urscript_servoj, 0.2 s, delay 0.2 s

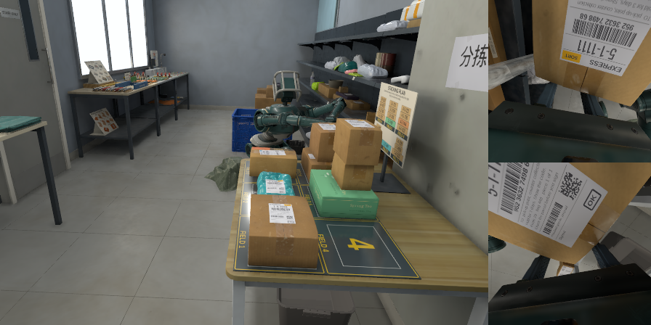R joints 104 5 -109 45 110 -90 -59, 605 -82 656, 1 -5 -100, 99 11 0, 76. L joints 119 14 -119 85 113 -80 24, 501 83 655, 6 17 -98, -59 -79 -17, 44. Torso joints 21. Base. Camera 2028 -1552 1307, -81 48 -34, 50 86 3
servoj([1.8203, 0.0897, -1.8988, 0.7862, 1.9137, -1.5628, -1.0287]) # right
rq_move(78) # right
servoj([2.0696, 0.2483, -2.0759, 1.4802, 1.9638, -1.4039, 0.4252]) # left
rq_move(152) # left
set_torso([0.021])
set_base([0.000, 0.000, 0.0000])

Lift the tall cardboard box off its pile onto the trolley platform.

servoj([1.8266, 0.0844, -1.8898, 0.8102, 1.9251, -1.5603, -1.0274]) # right
rq_move(91) # right
servoj([2.0730, 0.2334, -2.0672, 1.4654, 1.9615, -1.3982, 0.4197]) # left
rq_move(153) # left
set_base([0.000, 0.000, -0.1948])
